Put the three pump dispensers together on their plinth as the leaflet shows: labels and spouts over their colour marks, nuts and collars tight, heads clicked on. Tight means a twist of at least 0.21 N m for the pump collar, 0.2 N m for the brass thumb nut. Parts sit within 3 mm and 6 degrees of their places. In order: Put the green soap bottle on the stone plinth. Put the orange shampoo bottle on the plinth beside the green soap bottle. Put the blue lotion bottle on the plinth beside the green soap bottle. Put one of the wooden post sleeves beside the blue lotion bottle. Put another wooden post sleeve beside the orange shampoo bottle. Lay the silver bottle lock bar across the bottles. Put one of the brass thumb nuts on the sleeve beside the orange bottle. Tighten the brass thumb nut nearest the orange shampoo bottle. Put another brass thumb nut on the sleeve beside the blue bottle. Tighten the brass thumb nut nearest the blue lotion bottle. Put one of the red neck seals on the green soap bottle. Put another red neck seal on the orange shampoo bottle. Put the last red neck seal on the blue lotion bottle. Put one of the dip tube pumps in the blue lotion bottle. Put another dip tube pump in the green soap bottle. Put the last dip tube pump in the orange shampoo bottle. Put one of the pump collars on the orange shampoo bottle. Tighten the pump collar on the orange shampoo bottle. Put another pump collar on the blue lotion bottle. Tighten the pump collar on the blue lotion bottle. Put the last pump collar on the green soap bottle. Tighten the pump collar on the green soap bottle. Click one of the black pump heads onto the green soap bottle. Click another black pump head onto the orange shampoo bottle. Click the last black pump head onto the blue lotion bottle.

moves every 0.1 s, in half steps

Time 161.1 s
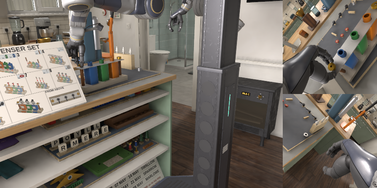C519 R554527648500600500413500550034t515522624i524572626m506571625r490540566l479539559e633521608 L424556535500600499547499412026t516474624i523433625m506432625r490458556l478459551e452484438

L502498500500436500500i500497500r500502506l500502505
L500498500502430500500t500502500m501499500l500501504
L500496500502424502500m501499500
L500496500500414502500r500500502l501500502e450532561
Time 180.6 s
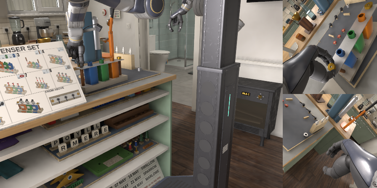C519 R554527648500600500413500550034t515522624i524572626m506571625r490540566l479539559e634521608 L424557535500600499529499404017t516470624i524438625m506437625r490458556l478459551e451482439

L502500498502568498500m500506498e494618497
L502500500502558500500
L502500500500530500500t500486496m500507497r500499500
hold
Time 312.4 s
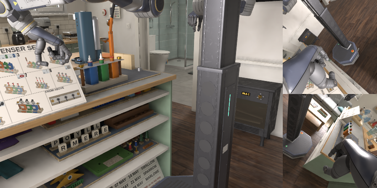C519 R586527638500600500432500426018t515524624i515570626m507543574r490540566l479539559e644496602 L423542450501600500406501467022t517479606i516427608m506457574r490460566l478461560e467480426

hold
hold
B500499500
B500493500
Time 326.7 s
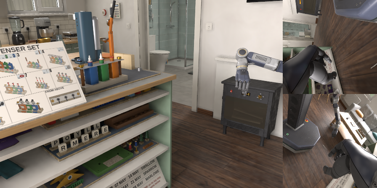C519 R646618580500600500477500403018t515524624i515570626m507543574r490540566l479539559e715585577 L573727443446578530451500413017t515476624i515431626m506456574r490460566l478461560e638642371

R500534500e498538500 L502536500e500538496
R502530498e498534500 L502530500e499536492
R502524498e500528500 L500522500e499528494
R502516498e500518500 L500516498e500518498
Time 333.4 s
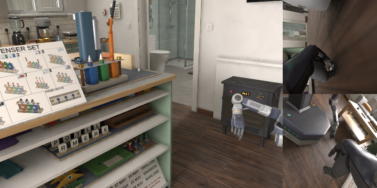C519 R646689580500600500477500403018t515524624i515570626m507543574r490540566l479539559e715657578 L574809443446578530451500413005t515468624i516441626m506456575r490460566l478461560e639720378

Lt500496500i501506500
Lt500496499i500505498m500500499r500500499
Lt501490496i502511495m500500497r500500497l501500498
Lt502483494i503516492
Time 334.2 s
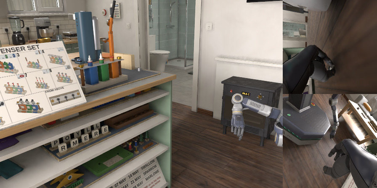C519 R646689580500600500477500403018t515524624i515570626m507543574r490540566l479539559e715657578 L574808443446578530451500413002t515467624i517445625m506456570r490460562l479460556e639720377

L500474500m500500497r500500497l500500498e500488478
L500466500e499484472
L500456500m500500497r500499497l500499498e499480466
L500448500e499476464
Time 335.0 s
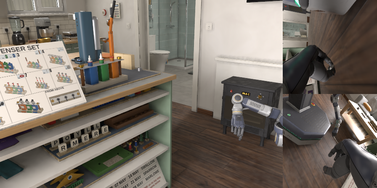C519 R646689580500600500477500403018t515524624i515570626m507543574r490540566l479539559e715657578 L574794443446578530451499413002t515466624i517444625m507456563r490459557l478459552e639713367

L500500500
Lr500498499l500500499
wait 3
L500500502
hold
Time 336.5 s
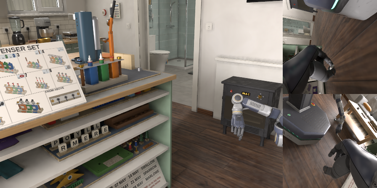C519 R646689580500600500477500403018t515524624i515570626m507543574r490540566l479539559e715658578 L573771442450581531456507411002t516466624i517444625m507455563r490457556l478458551e637703356

L488406479518484476500e505464469
L488418477518482474500e508472477
L486424475517482472500e506474481
L485426473517482472500e504474482
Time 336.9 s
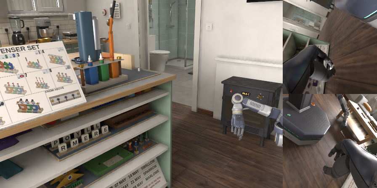C519 R646689580500600500477500403018t515524624i515570626m507543574r490540566l479539559e715657578 L571756437460585535469524408002t516466624i517444625m507455563r490457556l478458551e638696350

L488428475517480472500e504472482
L488428475515480470500
L486426475513480471500
L486426475513480471500
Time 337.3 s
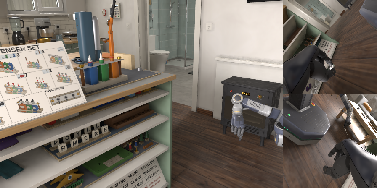C519 R646689580500600500477500403018t515524624i515570626m507543574r490540566l479539559e715657578 L568738432476588541493540409002t516466624i517444625m507455563r490457556l478458551e638689346

L488428475513480471500e498462482
L488428475511480471500e496456480
L486426475511480469500e496456482
L486426475509480469500e496456484
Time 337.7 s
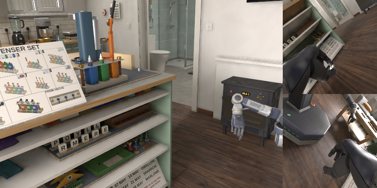C519 R646689580500600500477500403018t515524624i515570626m507543574r490540566l479539559e715658578 L566724427488589545514546412002t516466624i517444625m507455563r490457556l478458551e638680342

L488428475509480469500e496450484
L488428475509480469500e496444484
L488428475507480469500e495444488
L488428475505482467500e497460492
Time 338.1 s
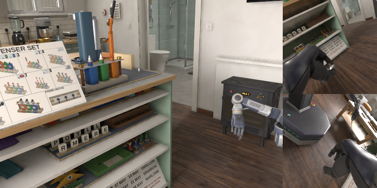C519 R646689580500600500477500403018t515524624i515570626m507543574r490540566l479539559e715657578 L564706421504587550540544420002t516466624i517444625m507455563r490457556l478458551e637668339

L488428475505482467500e498476496
L486428475505480467500e496484498
L488428477503480468500e496484498
L488430477501482468500e492484499
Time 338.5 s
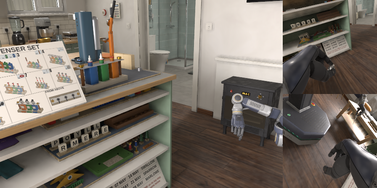C519 R646689580500600500477500403018t515524624i515570626m507543574r490540566l479539559e715657578 L561690416517583553561533428002t516466624i517444625m507455563r490457556l478458551e637663338

L488430475501482468500e488476499
L488430475501482468500e480470502
L488430477499484468500e478474502
L488432477499484466500e472478505
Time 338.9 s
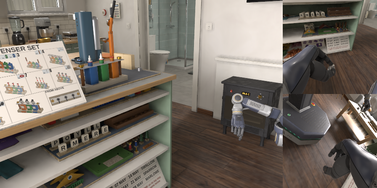C519 R646689580500600500477500403018t515524624i515570626m507543574r490540566l479539559e715657578 L559675411530577556576516437002t516466624i517444625m507455563r490457556l478458551e633658338

L488432477499484466500
L490432477497486468500e475454506
L492448483498490476500t504483494i502515494e478472506
L495464488498492484500e482482506
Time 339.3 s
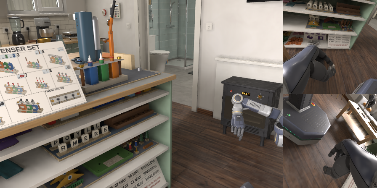C519 R646689580500600500477500403018t515524624i515570626m507543574r490540566l479539559e715658578 L557662407540571558583499445002t517466624i518444625m507455563r490457556l478458551e628651340

L497482494499496492500e492488503
L500494498e498500500
hold
L502500500500500500500
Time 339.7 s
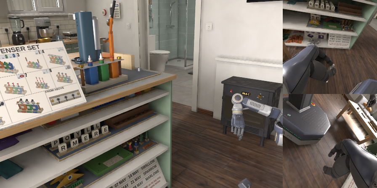C519 R646689580500600500477500403018t515524624i515570626m507543574r490540566l479539559e715657578 L557660406541570558584496446002t518466624i518444625m507455563r490457556l478458551e627649340

hold
Re498502502 Lt501483494e500500500
R502496500 L500496500
R502490500e500492500 L500490498e498490500
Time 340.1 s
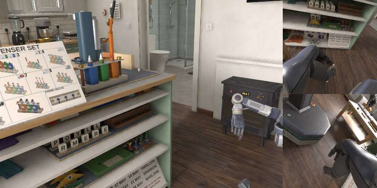C519 R646688580500600500477500403018t515524624i515570626m507543574r490540566l479539559e715657578 L557660406541570558584496446002t518466624i518444625m507455563r490457556l478458551e627649340

R500482500e500482500 L502482500e500480500
R500476500e500476500 L502478500e500476500
R500470500e500472500 L502472500e498472500
R502464500e500464500 L502462500e498464500
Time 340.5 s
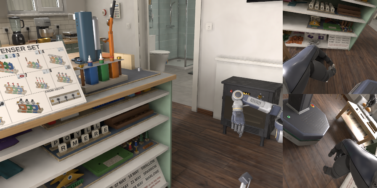C519 R646682581500600500477500403018t515524624i515570626m507543574r490540566l479539559e715652578 L557654406541570558584496446002t518466624i518444625m507455563r490457556l478458551e627644340

R502460500e500460500 L502458500e500458500
R502454500e500456500 L500452500e498454500
R500448500e498452500 L500448498e498452500
R500442498e498450502 L502442500e498448500
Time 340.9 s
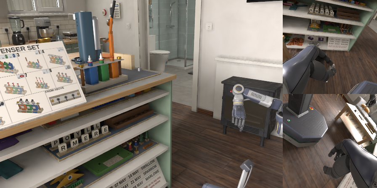C519 R646672581500600500477500403018t515524624i515570626m507543574r490540566l479539559e715643578 L557643406541570558584496446002t518466624i518444625m507455563r490457556l478458551e627634340

R502446498e498452500 L502446500e498450500
R502452500e500454500 L502452500e498454500
R502456500e500456500 L502456500e498458500
R500454500e500454500 L502454500e498456500
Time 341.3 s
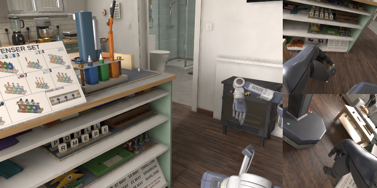C519 R646662580500600500477500403018t515524624i515570626m507543574r490540566l479539559e715632578 L557634406541570558584496446002t518466624i518444625m507455563r490457556l478458551e627624340

R502454500e500454500 L500454500t500484494e498454500
R502456500e500454500 L500454500e498454500
R502456500e500456500 L502456500e500454500
R500454500e498456500 L502454500e500456500
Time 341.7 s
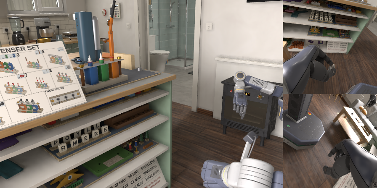C519 R646651580500600500477500403018t515524624i515570626m507543574r490540566l479539559e715622578 L557623406541570558584496446002t517466624i518444625m507455563r490457556l478458551e627614340

R500452500e498454500 L502452500e498456500
R502456500e500456500 L502456500e500456500
R502456500e500456500 L502456498e500456500
R502454500e500456500 L502454498e498454500
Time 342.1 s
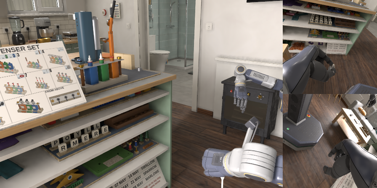C519 R646641580500600500477500403018t515524624i515570626m507543574r490540566l479539559e715612578 L557613406541570558584496446002t517466624i518444625m507455563r490457556l478458551e627604340

R500456500e500456500 L502456500e498456500
R500456500e500456500 L502456500e498456500
R502454500e500454500 L502454500e498454500
R502454498e500454500 L500452500e498452500
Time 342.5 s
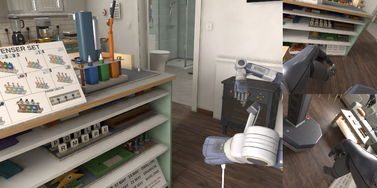C519 R646633581500600500477500403018t515524624i515570626m507543574r490540566l479539559e714602578 L557604406541570558584496446002t517466624i518444625m507455563r490457556l478458551e627594340

R502454498e500456500 L502454500e498454500
R502454500e500456500 L502454500e500456500
R502454500e500456500 L502454500e500456500
R502456500e500456500 L502454498e498454500
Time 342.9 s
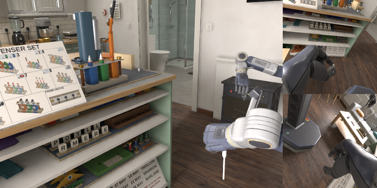C519 R646621580500600500477500403018t515524624i515570626m507543574r490540566l479539559e715593578 L557593406541570558584496446002t517466624i518444625m507455563r490457556l478458551e627584340

R502456500e500456500 L502456498e500456500
R500454500e498456500 L502456500e498456500
R500456500e500456500 L502456500e498456500
R502454500e500454500 L502452500e498454500
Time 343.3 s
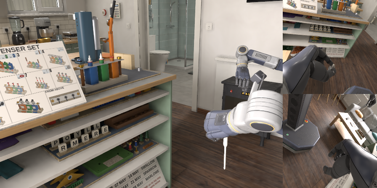C519 R646612581500600500477500403018t515524624i515570626m507543574r490540566l479539559e714583578 L557583406541570558584496446002t517466624i518444625m507455563r490457556l478458551e627575340

R502454500e500454500 L502454500e498454500
R502454500e500454500 L502454500e498454500
R502454498e500454500 L502454500e498454500
R502456498e500456500 L502454500e498456500
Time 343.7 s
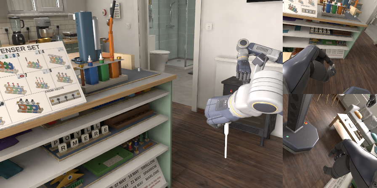C519 R646603580500600500477500403018t515524624i515570626m507543574r490540566l479539559e715573578 L557575406541570558584496446002t517466624i518444625m507455563r490457556l478458551e627565340

R502456500e500456500 L502456500e500456500
R502460500e500458500 L502460500e500458500
R502466500e500462500 L502466498e500460500
R502472500e500468500 L502472498e500468500
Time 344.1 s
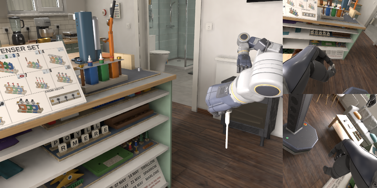C519 R646594580500600500477500403018t515524624i515570626m507543574r490540566l479539559e715564578 L557565406541570558584496446002t517466624i518444625m507455563r490457556l478458551e627555340

R502478500e500476500 L502478500e500476500
R500484500e500484500 L502484500e498484500
hold
hold
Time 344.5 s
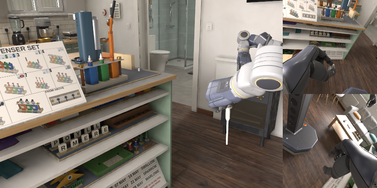C519 R646591581500600500477500403018t515524624i515570626m507543574r490540566l479539559e715560578 L557563406541570558584496446002t517466624i518444625m507455563r490457556l478458551e627552340

R502498498
hold
hold
hold
R502496500 L502494500
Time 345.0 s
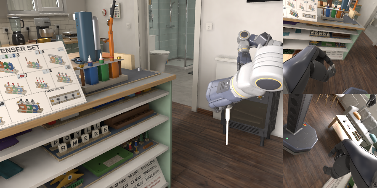C519 R646591580500600500477500403018t515524624i515570626m507543574r490540566l479539559e715560578 L557563406541570558584496446002t517466624i518444625m507455563r490457556l478458551e627552340

R502488500e500488500 L502486500e498488500
R502476500e500476500 L502476500e498476500
R502466500e500466500 L502468500e498466500
R502458500e500460500 L502460498e498458500
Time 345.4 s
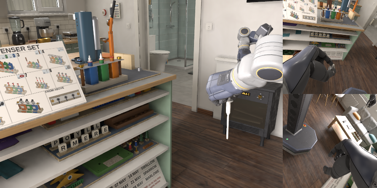C519 R646585580500600500477500403018t515524624i515570626m507543574r490540566l479539559e715555578 L557557406541570558584496446002t517466624i518444625m507455563r490457556l478458551e627547340

R502450500e498452500 L502448498e498450500
R502442500e498448502 L502440500e498446500
R502442498e498448502 L502442500e498448500
R502450498e498452500 L502450500e498454500
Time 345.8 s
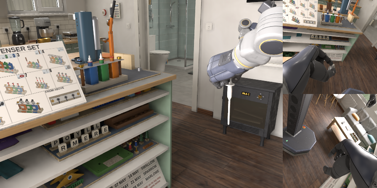C519 R646575580500600500477500403018t515524624i515570626m507543574r490540566l479539559e715544578 L556546406541570558584496446002t517466624i518444625m507455563r490457556l478458551e627536340

R502452500e498454500 L502452500e498456500
R502454500e498454500 L502454500e498454500
R502456500e500456500 L502454500e500454500
R502454500e498454500 L502452500e498454500
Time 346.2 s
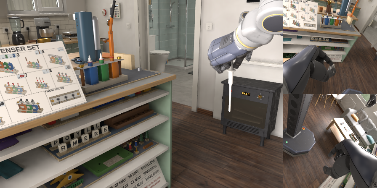C519 R646564580500600500477500403018t515524624i515570626m507543574r490540566l479539559e715534578 L556535406541570558584496446002t517466624i518444625m507455563r490457556l478458551e627526340

R502454500e498454500 L502454500e498456500
R502452500e498454500 L502454498e498454500
R502456500e500456500 L504456498e500456500
R502456498e500456500 L504456500e500456500
